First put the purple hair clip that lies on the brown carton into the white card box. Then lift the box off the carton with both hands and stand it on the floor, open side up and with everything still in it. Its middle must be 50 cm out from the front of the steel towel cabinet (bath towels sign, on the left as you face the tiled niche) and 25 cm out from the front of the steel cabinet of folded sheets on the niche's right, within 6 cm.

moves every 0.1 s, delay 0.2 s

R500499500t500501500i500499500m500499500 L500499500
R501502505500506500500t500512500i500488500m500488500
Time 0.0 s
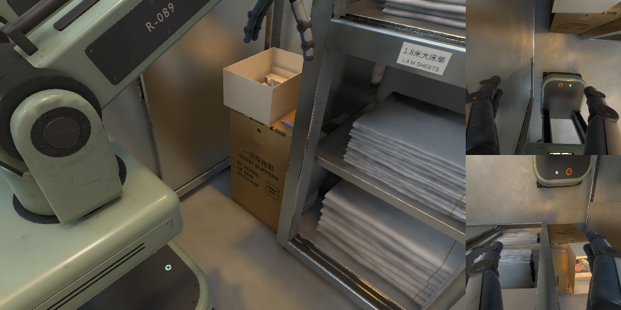C540 R525554404500600500430500572126t500425646i512574647m488574647e508503388 L451567475500600500570500428126t500575645i512426647m488426647e436514456

R502506513500515499500
R504511523501526499500t500510499i500490499m500490499
R506515530502535498500t500507499i500490499m500490499
R507519536502542498500t500506500i500489500m500489500
R507521539503546498500t500506500i500488500m500488500
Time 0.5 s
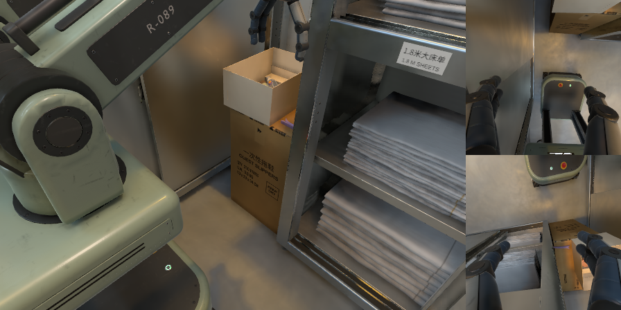C540 R526556408501600500444500583106t500438646i512560647m488560647e509504391 L451567475500600500570500428126t500575645i512426647m488426647e436514456

R507522541503549497500t500506500i500488500m500488500
R508522541504550497500t500507500i500488500m500488500
R509522542504551497500t500508500i500488500m500488500
R510522542505551498500t500509500i500495500m500495500
R511523541506551498500t500509500i500495500m500495500
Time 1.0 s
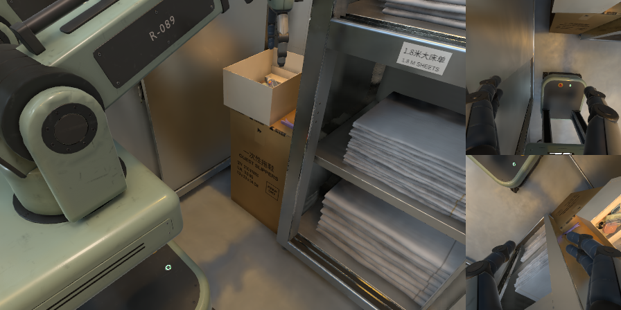C540 R529565424505600502506498600078t500448646i512543647m488543647e510511403 L451567475500600500570500428126t500575645i512426647m488426647e436514456

R512524541506550498500t500509500
R514524540507550499500t500499500i500499500m500499500
R517524541507550499500t500506499i500493499m500493499
R521525541507550500500t500505500i500499500m500499500
R525526541506549502500t500509499i500495499m500495499
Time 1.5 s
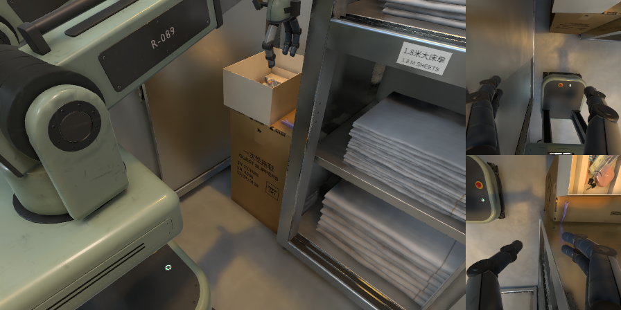C540 R534575441509599504570491571063t500457646i512537647m488537647e513518418 L451567475500600500570500428126t500575645i512426647m488426647e436514456

R529527540506546503500t500502500i500503500m500503500
R532527538505542503500
R533525534504534503500
R533522529502525503500
R530519523502516502500
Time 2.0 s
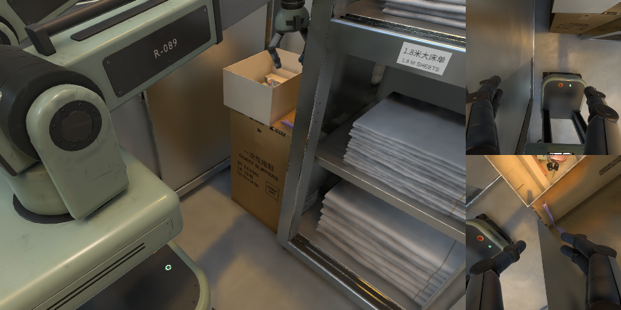C540 R545586457509599505599490513055t500463645i512536646m488536646e523527433 L451567475500600500570500428126t500575645i512426647m488426647e436514456

R527515517501509501500
R520511511
hold
hold
hold
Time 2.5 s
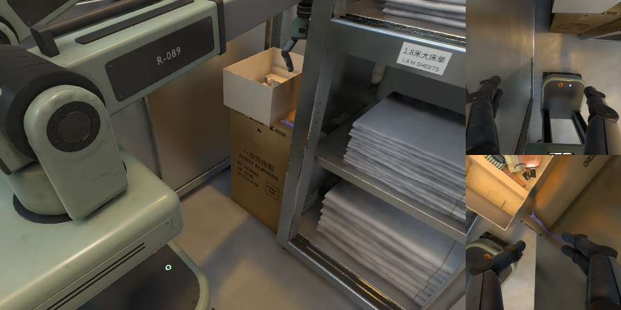C540 R556593466508600504600493494056t500463645i512536646m488536646e535533443 L451567475500600500570500428126t500575645i512426647m488426647e436514456

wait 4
R500498500
hold
hold
R500499500
hold
hold
R497508502500502500500t500501500
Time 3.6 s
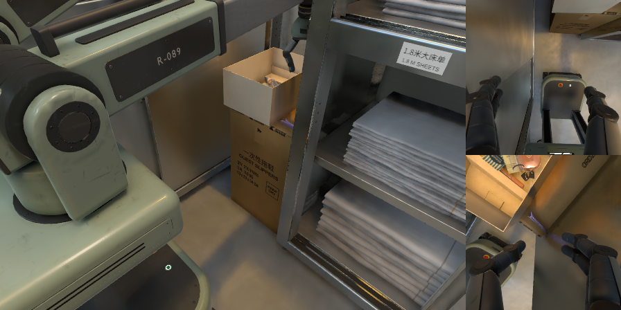C540 R556593466508600505600492494056t500463645i512536646m488536646e536534443 L451567475500600500570500428126t500575645i512426647m488426647e436514456

R494516503501504500500t500505500i500497500m500497500
R493526503501505500500t500502500i500498500m500498500
R495531501t500505499i500496500m500496500
R498531500t500499500i500499500m500499500
R499528500500501500500
R500519500
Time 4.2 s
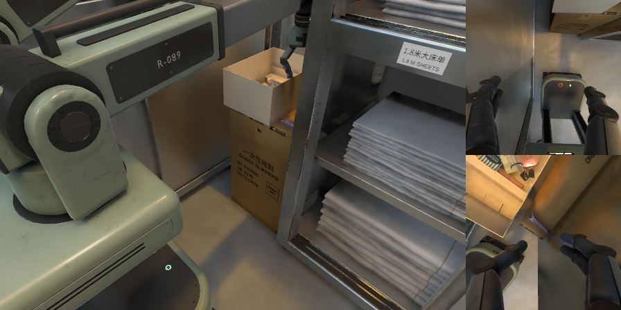C540 R555600467508600505599492489051t500466645i512534646m488534646e534540444 L451567475500600500570500428126t500575645i512426647m488426647e436514456

hold
hold
hold
hold
R500501500 L500501500
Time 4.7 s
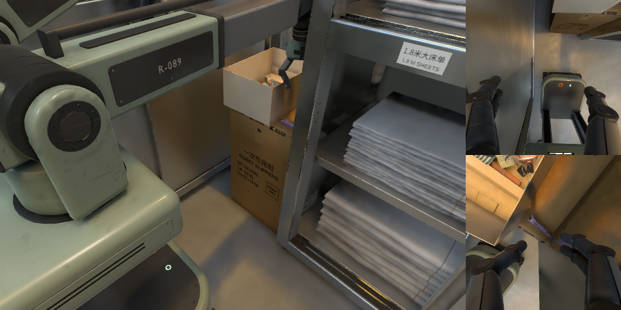C540 R554608467508600505599492489052t500465645i512534646m488534646e534546444 L451567475500600500570500428126t500575645i512426647m488426647e436514456

R500507500e499508500 L500508500e500508500
R500516500e499517500 L500517500e500517500
R500526500e499526500 L500526499e500527500
R500530500e499530500 L500530499e499530499
R500529500e499530499 L500529500e500530500
R500528500e499529499 L500528500e500529500
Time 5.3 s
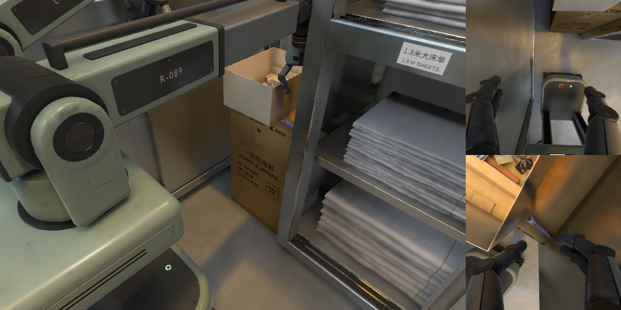C540 R554614467508600505599492489052t500465645i512534646m488534646e534551444 L451573475500600500570500428126t500575645i512426647m488426647e436519456

R500528500e499529499 L500528500e500529500
R500527499e499528499 L500527500e500528500
R500521499e499523499 L500521500e500523500
hold
hold
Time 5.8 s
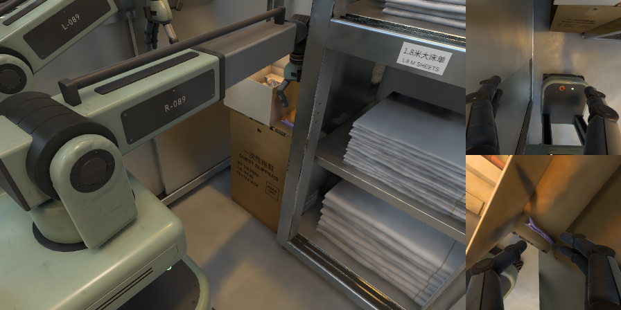C540 R554625467508600505599492489052t500465645i512534646m488534646e534563444 L451584475500600500570500428126t500575645i512426647m488426647e436531456

hold
hold
R500502500
R500508500
R500517499
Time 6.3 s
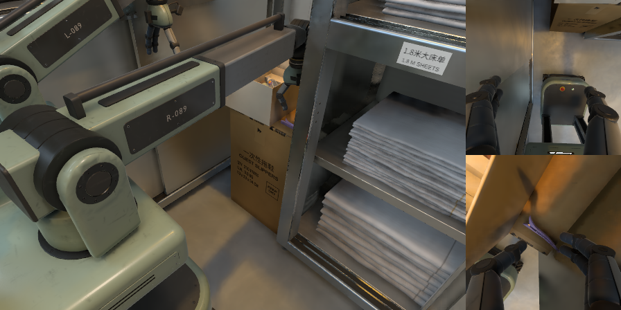C540 R554628467508600505599492489052t500465645i512534646m488534646e534566444 L451587475500600500570500428126t500575645i512426647m488426647e436534456

R500524499
R500528499
R500528499
R500525500
R500521500
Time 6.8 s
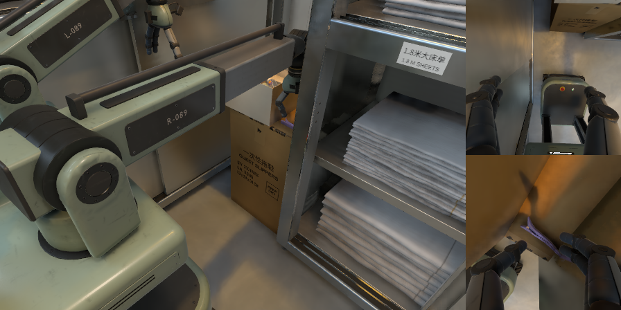C540 R555634467508600505599492489052t500465645i512534646m488534646e534572444 L451587475500600500570500428126t500575645i512426647m488426647e436534456

R500516500
R500512500
R500510500
hold
hold
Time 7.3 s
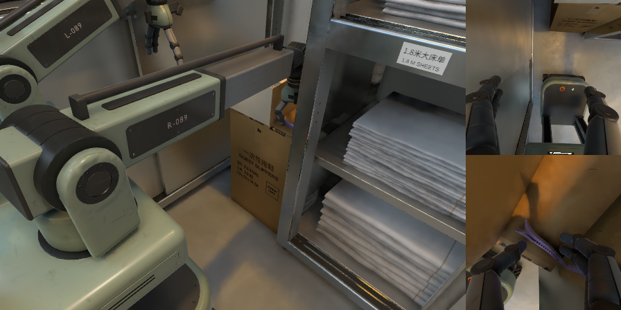C540 R555644467508600505599492489052t500465645i512534646m488534646e534579444 L451587475500600500570500428126t500575645i512426647m488426647e436534456

hold
hold
hold
Rt500505500i500495500m500495500
hold
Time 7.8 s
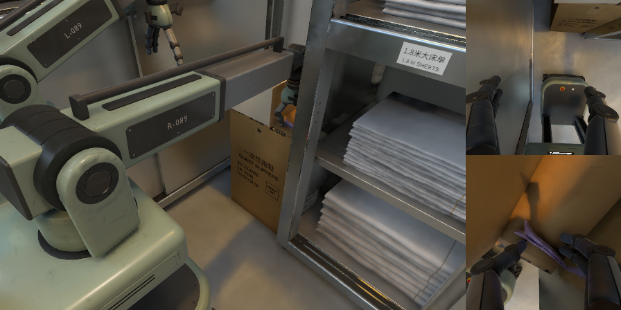C540 R555645467508600505599493489052t500465645i512534646m488534646e535581444 L451587475500600500570500428126t500575645i512426647m488426647e436534456

hold
Rt500504500i500496500m500496500
Rt500504500i500496500m500496500
Rt500504500i500496500m500496500
Rt500504500i500496500m500496500
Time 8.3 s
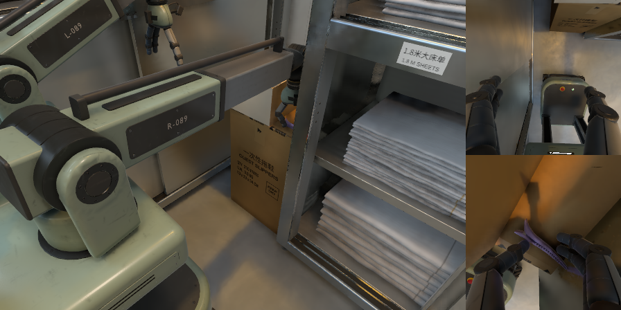C540 R554645467508600505599493489041t500470645i512528646m488528646e535581444 L451587475500600500570500428126t500575645i512426647m488426647e436534456

Rt500504500i500496500m500496500
Rt500504500i500496500m500496500
Rt500504500i500496500m500496500
Rt500504500i500496500m500496500
Rt500504500i500496500m500496500
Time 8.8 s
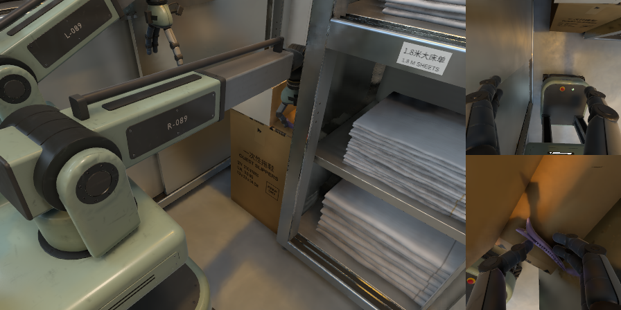C540 R555645467508600505599493489029t500476645i512522646m488522646e534581444 L451587475500600500570500428126t500575645i512426647m488426647e436534456

Rt500504500i500496500m500496500
Rt500504500i500496500m500496500
Rt500504500i500496500m500496500
Rt500504500i500496500m500496500
Rt500504500i500496500m500496500
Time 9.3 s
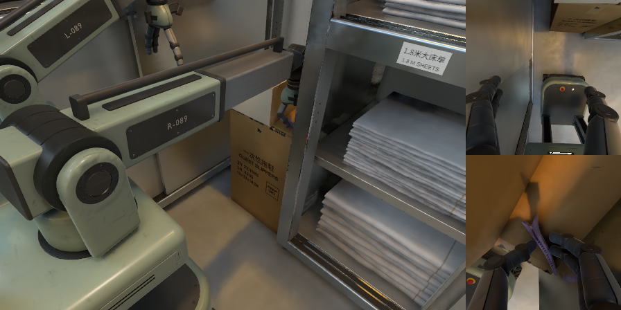C540 R555645467508600505599492489018t500482645i512517646m488517646e534581444 L451587475500600500570500428126t500575645i512426647m488426647e436534456

Rt500504500i500496500m500496500
Rt500504500i500496500m500496500
Rt500499500i500496500m500496500
Rt500505498i500496499m500496499
Rt500516492i500489495m500489495
Rt500526486i500482491m500482491
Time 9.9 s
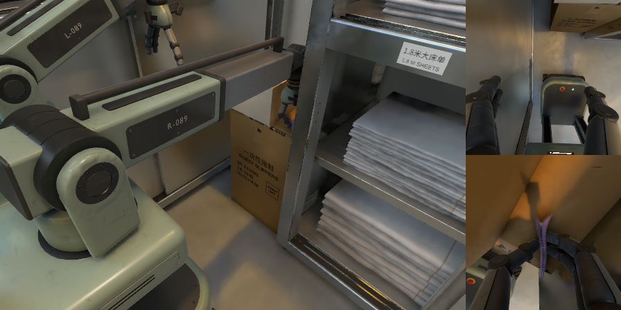C540 R555645467508600505599492489009t500485646i512511647m488512647e534581444 L451587475500600500570500428126t500575645i512426647m488426647e436534456

Rt500526485i500481490m500481490
Rt500526485i500480490m500480490
Rt500525486
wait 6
R500500499
hold
hold
R500500500
R500501500
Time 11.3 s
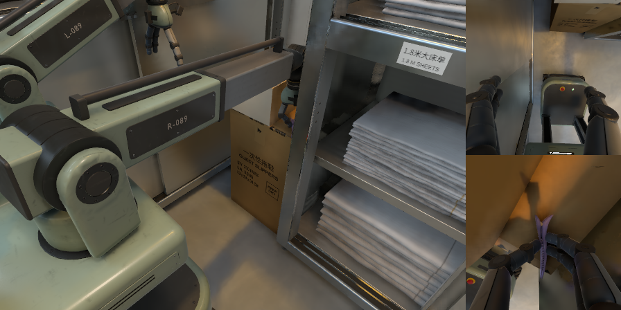C540 R555645466508600505599492489005t500489644i512510646m488510646e534581444 L451587475500600500570500428126t500575645i512426647m488426647e436534456

hold
R500502500
hold
hold
hold
hold
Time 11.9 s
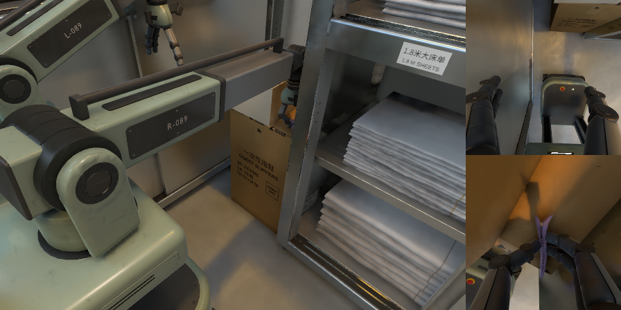C540 R555645467508600505599492489005t500489644i512510646m488510646e534581444 L451587475500600500570500428126t500575645i512426647m488426647e436534456

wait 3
R500500500
R500493500
R500485500
R500474500
R500467500
R500466500
R500470500
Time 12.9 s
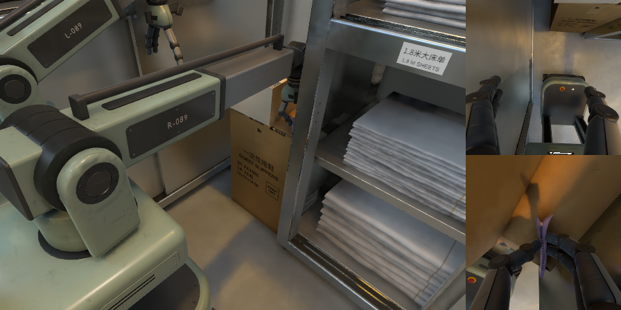C540 R555642467508600505599492489005t500489644i512510646m488510646e534578444 L451587475500600500570500428126t500575645i512426647m488426647e436534456

R500480500
hold
hold
hold
R500497499 Lt500499500i500501500m500501500
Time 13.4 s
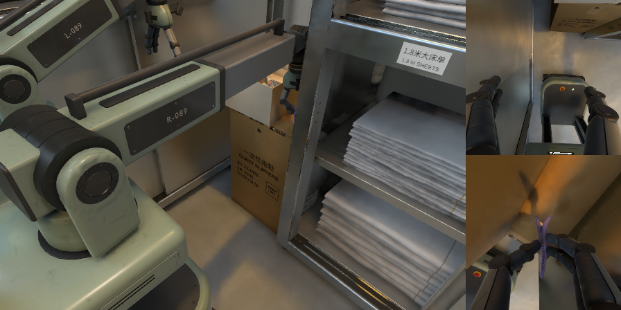C540 R555631467508600505599492489005t500489644i512510646m488510646e534569444 L451587475500600500570500428126t500575645i512426647m488426647e436534456

R500486499 Lt500488500i500512500m500512500
R500471500500501499500 Li500512500m500512500
R501455502500503496500 Lt500489500i500511500m500511500
R502443504499505491500 Lt500493500i500511500m500511500
R501436510500504486500t500524487i500479489 Lt500494500i500511500m500511500
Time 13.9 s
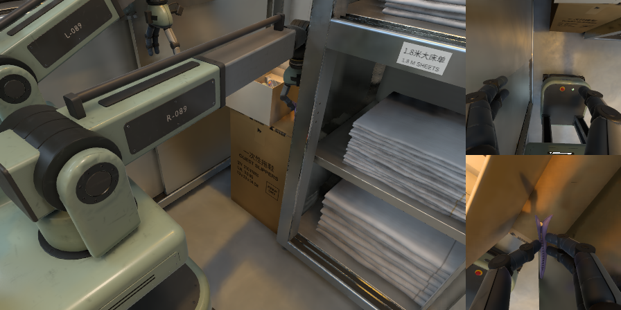C540 R555626467509599505599492488005t500489644i512510646m488510646e534566443 L451587475500600500570500428110t500564646i512437647m488437647e436534456

R498434517501500482500 Lt500495500i500511500m500511500
R491442526502489482500 Lt500494500i500511500m500511500
R484455534502477485500 Lt500493500i500511500m500511500
R479470538501469488500 Lt500492500i500511500m500511500
R476481539500465491500 Lt500491500i500512500m500512500
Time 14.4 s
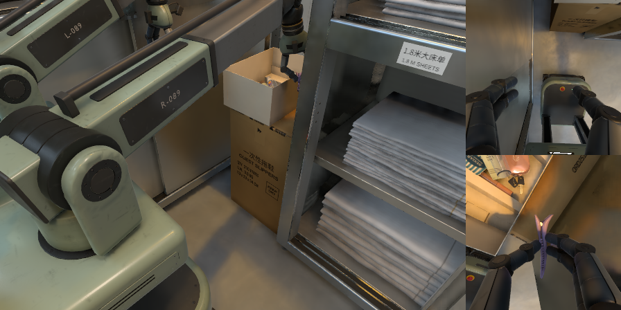C540 R554602473528596507596473490005t500488644i512510646m488510646e525547447 L451587475500600500570500428085t500555646i512453647m488453647e436534456

R474488539500464492500 Lt500491500i500512500m500512500
R473493538499463492500 Lt500491500i500512500m500512500
R472498539499463492500 Lt500492500i500505500m500505500
R472502539499463492500 Lt500489500i500504500m500504500
R471510540501463493500 Lt500488499
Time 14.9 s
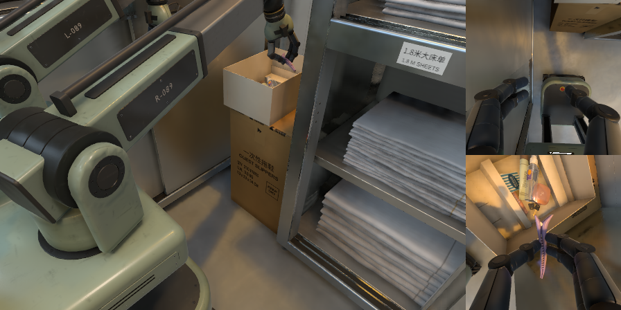C540 R545595487533592520587462531005t500488644i512510646m488510646e513542453 L451587475500600500570500428057t500543646i512469647m488469647e436534456

R473519539503464495500 Lt500497499i500505499m500505499
R477535535505469499500 Lt500490497i500510497m500510497
R483549528507477504500 Lt500497499i500503499m500503499
R491557519508486508500 Lt500490498i500505499m500505499
R497559510507494509500 Lt500500501i500495501m500495501
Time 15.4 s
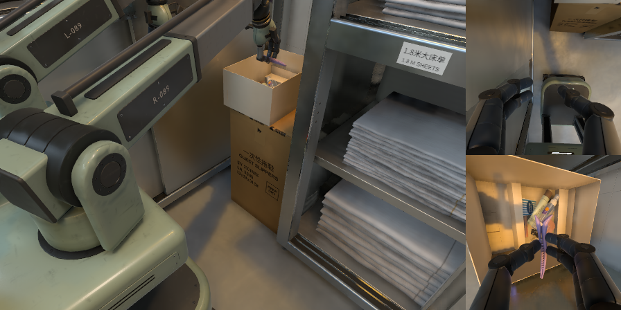C540 R533602505525589539555454569005t500488644i512510646m488510646e507549458 L451587475500600500570500428034t500529644i512478645m488478645e436534456

R500554504505498507500 Li500495501m500495501
R501549501
R501541500 Lt500502501
R501534499
R500526499
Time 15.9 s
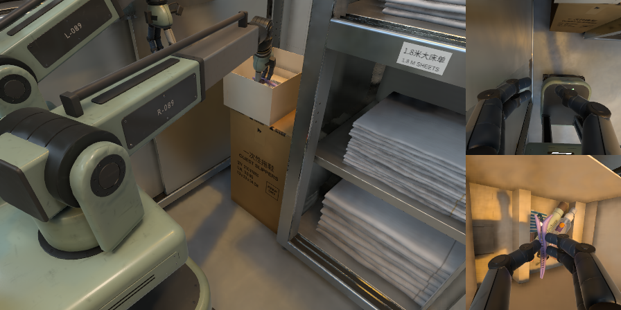C540 R532625509513587547554454571005t500488644i512510646m488510646e512569458 L451587475500600500570500428036t500527645i512474646m488474646e436534456

R500521499
hold
R500506500
hold
hold
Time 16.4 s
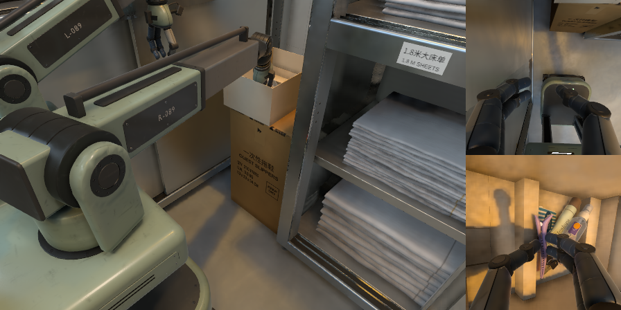C540 R532635509513587547554454571005t500488644i512510646m488510646e512578458 L451587475500600500570500428038t500528646i512473646m488473646e436534456

hold
hold
hold
L500498499
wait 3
Rt500518491i500484492m500484492
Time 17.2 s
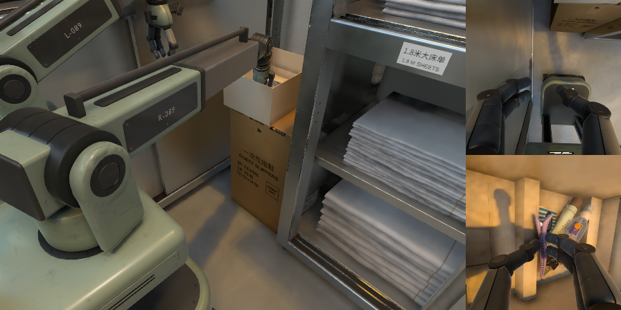C540 R532635509513587547554454571005t500488644i512510646m488510646e512579458 L451587475500600500570500428038t500528646i512473646m488473646e436534456

Rt500506498i500494498m500494498
Rt500499500i500501500m500501500
Rt500497500i500503500m500503500
Rt500496500i500505500m500505500
Rt500485500i500516500m500516500
Rt500487500i500514500m500514500
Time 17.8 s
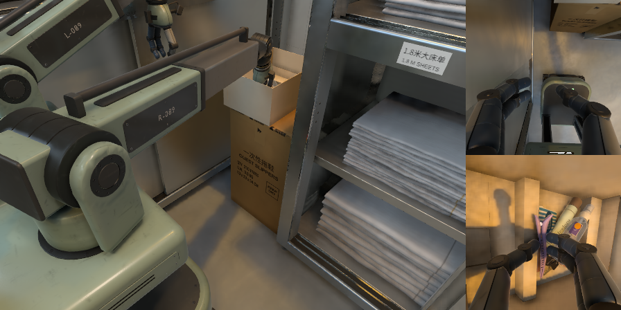C540 R532635509513587547554454571010t500485645i512513646m488513646e512579458 L451587475500600500570500428038t500528646i512473646m488473646e436534456

Rt500491500
Ri500504500m500504500
Rt500498500
Rt500497501 L501499501
L506500505501500499500
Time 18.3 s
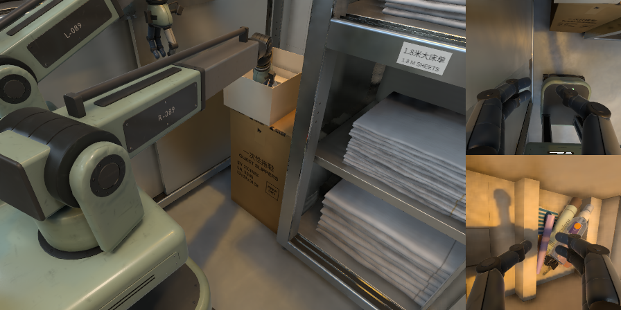C540 R532635509513587547554454571036t500473645i512527646m488527646e512579458 L451587475500600500570500428038t500528646i512473646m488473646e436534456

R500498500 L513500511503500497500
R500489500 L521501517504500496500
R500477500 L528501523505500494500
R501461499500499499500t500500501 L534502528506500493500
R503451498499497497500t500501500 L538503532508500492500
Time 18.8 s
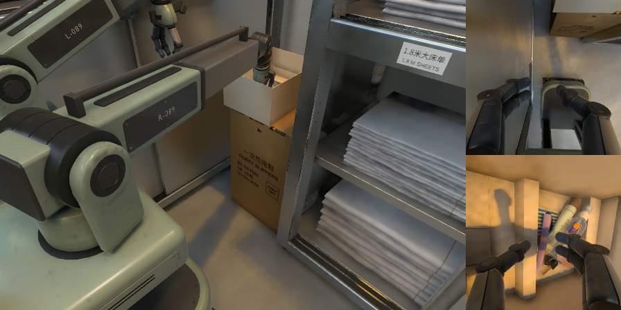C540 R532634509513587547554454571038t500471646i512527646m488527646e512578458 L454587478502600502570500428038t500528646i512473646m488473646e438534457

R509446496496490489500 L542503535509500491500
R515447493492482481500 L544503536509500490500
R520453491489476474500 L546503538509500490500
R523461489487473471500 L547504539509499490500
R524469489485473470500 L547504539509499490500
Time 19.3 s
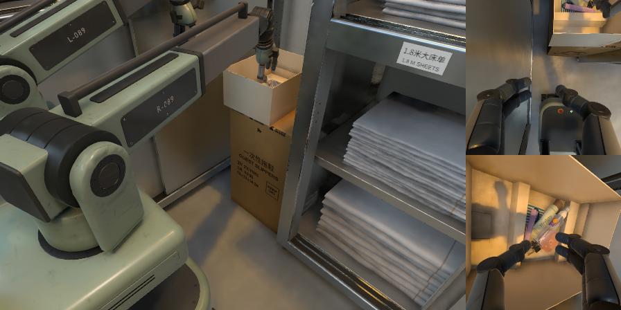C540 R535614508519587545538451579038t500472646i512527646m488527646e512563458 L471589492514598513570499428038t500528646i512473646m488473646e447535465

R524474489483473470500 L547505539509499490500
R524478489481473471500 L547507538509499490500
R524480489479473472500 L546508538509499490500
R524483489478474473500 L544509536508499490500
R523485489478475474500 L541510534507499491500
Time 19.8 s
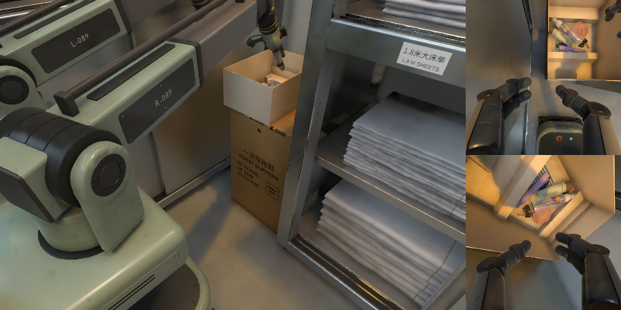C540 R545603503539585537486466593038t500472646i512527646m488527646e510553458 L491591509526593524570499429038t500528646i512473646m488473646e458539474

R522490489478477476500 L536512531507499492500
R520493490478479478500 L532513527506499493500
R518499491480482481500 L527515523505499495500
R516504493482485484500 L523516520504499496500
R513511494485488487500 L518516516503500497500
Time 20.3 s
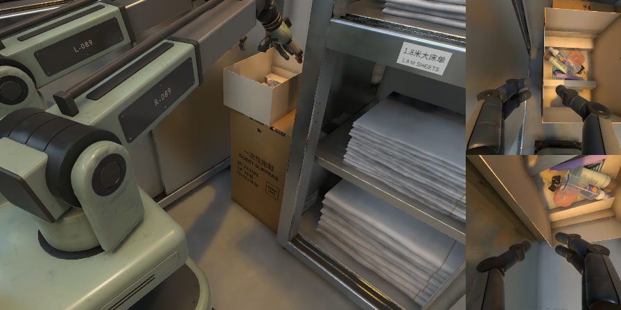C540 R555598499556578527450506586038t500472646i512527646m488527646e509552459 L507596522536587533571497430038t500528646i512473646m488473646e468545482

R509518495489491490500 L514516512
R505521497493495494500 L510515509
R502519498 L507513506
R501512499 L504509503
hold
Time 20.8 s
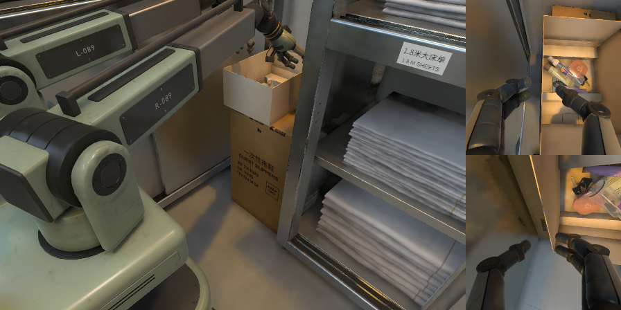C540 R559604497564573523441529575038t500472646i512527646m488527646e509559460 L513603528539585536571497430038t500528646i512473646m488473646e473552487

R500501500500500500500 L500500500
hold
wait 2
R500503500501500501500t500506499i500496500m500496500 L503504504502501496500t500495500i500504500m500504500
R501508500502500502500 L506510507503502493500
R502514500503500503500t500505500i500496500m500496500 L507516510503502491500t500495500i500504500m500504500
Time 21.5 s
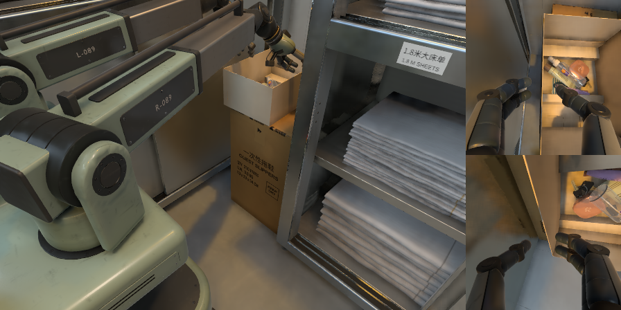C540 R559606497564573522441530575038t500472646i512527646m488527646e509562460 L514605529539585536571497430038t500528646i512473646m488473646e474554488

R502518501503500503500t500504500i500496500m500496500 L507518509503502491500t500495500i500504500m500504500
R501519501t500504500i500496500m500496500 L505518506t500495500i500504500m500504500
R500518500t500504500i500496500m500496500 L503518503t500495500i500504500m500504500
R500516500t500504500i500496500m500496500 L501516501t500495500i500504500m500504500
R500513499t500504500i500496500m500496500 L500513500t500495500i500504500m500504500
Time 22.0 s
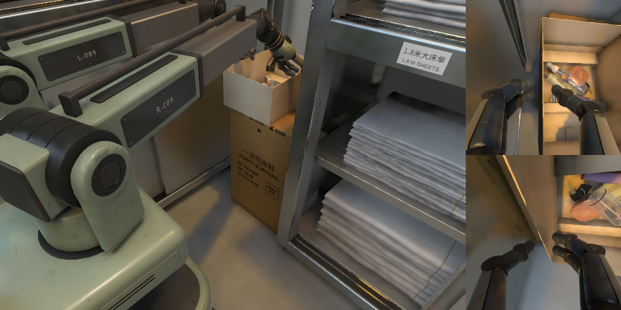C540 R560612497562574524440525576025t500479645i512521646m488521646e511566459 L517611532548579538569492428025t500521646i512479646m488479646e471562490

Rt500504500i500496500m500496500 L500508499t500495500i500504500m500504500
Rt500504500i500496500m500496500 Lt500495500i500504500m500504500
Rt500504500i500496500m500496500 Lt500495500i500504500m500504500
Rt500504500i500496500m500496500 Lt500495500i500504500m500504500
Rt500504500i500496500m500496500 Lt500495500i500504500m500504500
